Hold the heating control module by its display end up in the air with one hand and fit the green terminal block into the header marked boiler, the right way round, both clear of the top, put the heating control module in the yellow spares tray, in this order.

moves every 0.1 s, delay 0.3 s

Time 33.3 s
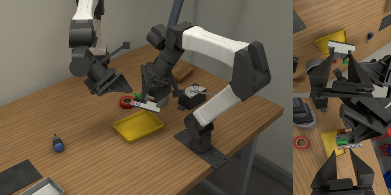C535 R487659492562577484545449427042 L502666486453588506413455479044

R498509500461465488500 L494500499511506506500
R498510500461465488508 L493500499511507506500
R499510501466470489500 L494499500509506506500
R499508501472476491503 L494499501508505506500
R499504500480482493500 L495497501506503505500
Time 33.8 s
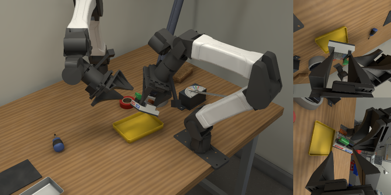C535 R486662491580557481556418490065 L501667485450584522414453480044

R499502499487488495500 L495496501505502504500
R499501499493494497500 L495495502
hold
hold
hold
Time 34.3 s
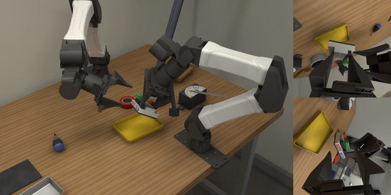C535 R486665492590542491543417535068 L501668484448580532414452481044

hold
R502501500500500499500
R504502500500499498500
R508504500499499497500
R513505501499499496500
R519507502499499496500
R520506502499499497500
R520505501
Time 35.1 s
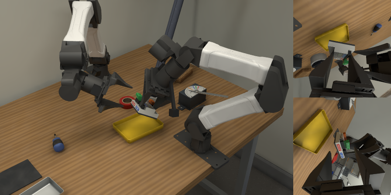C535 R487665491591540491540417539068 L501668484449580532414452481044

R517504500
R513503500
R508501501
hold
hold
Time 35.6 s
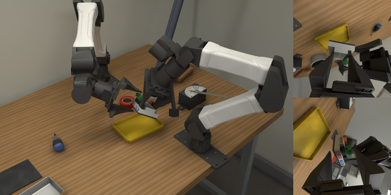C535 R496669491593536492536416541068 L501668484449580532414452481044

hold
R501499501499500500460
R501499501499500500460
R501499501500500500460
R500499500500500501460
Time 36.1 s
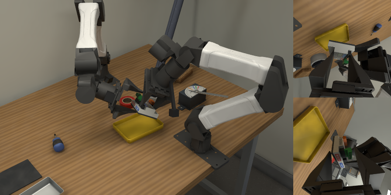C535 R498670491593536492536416541068 L501668484449580532414452481044

R501498501499500500461
hold
R502498501
hold
hold
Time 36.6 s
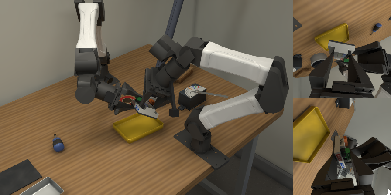C535 R497670491593536491536416540039 L501668484449580532414452481044

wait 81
R502498500499499500521
hold
R501498500
hold
R501498500
R498497500
R494496501
R487493502
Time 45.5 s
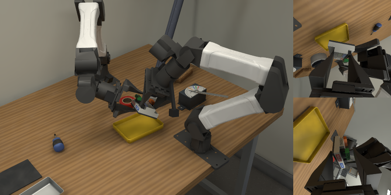C535 R497670492593536492536416541060 L501668484449580532414452481044

R479491504
R475491510
R474492520 L495496502502499503500
R476493536 L494497503503498502500
R479492548 L494499504506496499500
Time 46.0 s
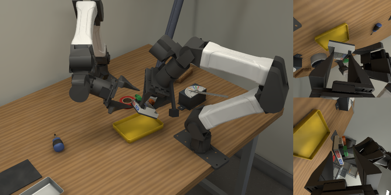C535 R493667493593536492536416541060 L501668484449580532414452481044

R484492551 L493501506510493495500
R488494543499501500500 L491505508514490490500
R492497530 L489506510518487486500
R495499518 L488506510521485486500
L487506509521484487500
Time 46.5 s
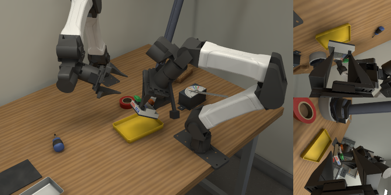C535 R482664511593536492536416541060 L501670485453581535412461472044

R499500504 L488508508518486489500
L489512506513490493500
L492517504509494497500
L495520503505497499500
L496517503
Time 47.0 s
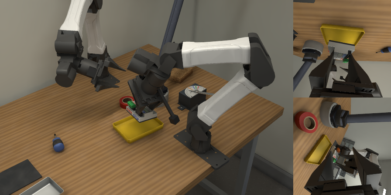C535 R481664518593536491536416541060 L498676489463580548415493447044

L496510502
L495504501
hold
hold
hold
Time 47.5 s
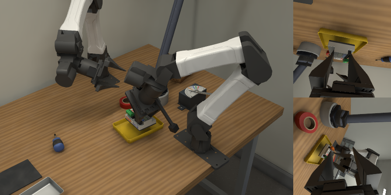C535 R481664518593536491536416541060 L497685489464579551419500442044

L496498503
L495500503
L495503503
L495506504
L496509503501499502500
L496510503
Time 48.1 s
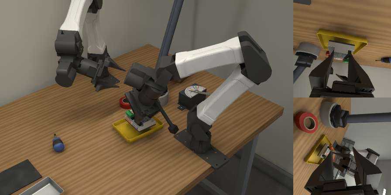C535 R481664518593536491536416541060 L497686489465579551418501442044

L496511503
L498513502
R499499501 L499512502
L497508502
L497507501
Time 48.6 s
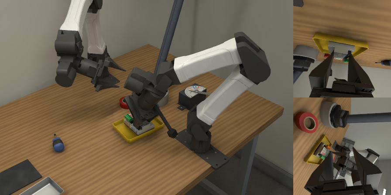C535 R481664518593536491536416541060 L496691490463578550419500441044

L500508500
hold
hold
L504505498
L504502498499500498516
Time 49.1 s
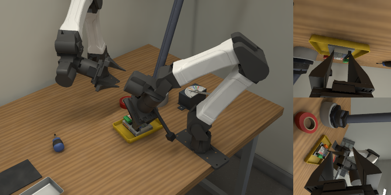C535 R481664518593536492536416540060 L495693491462576552419499442044

hold
L503502498
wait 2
L502500499
L502497499
L501491498
L500484498
